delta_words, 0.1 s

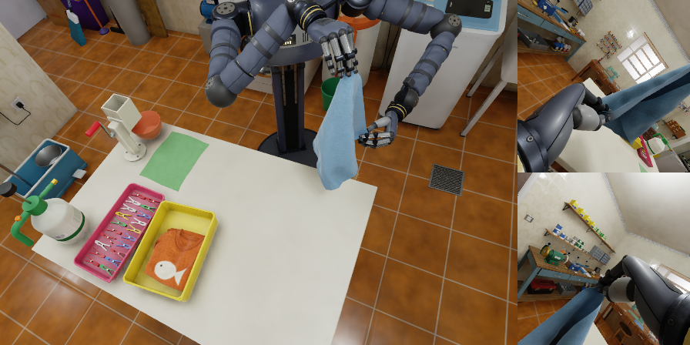R 152 487 571, 30 70 -65, 29 -72 -63, 0, tips 14 45 124, 22 50 126, 5 52 126, -12 46 122, -28 49 110. L 229 770 592, -98 4 -22, -22 0 98, 0, tips 15 -42 124, 22 -51 126, 5 -46 125, -13 -47 122, -28 -49 109. Base. Camera 1879, -10 84 53, 99 12 0

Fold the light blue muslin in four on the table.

R left 1 tipaway 0t506532482i497480490m500489494l500500500 L left 1t505465480i496523489m500510494r500500500l500500500 B500500558
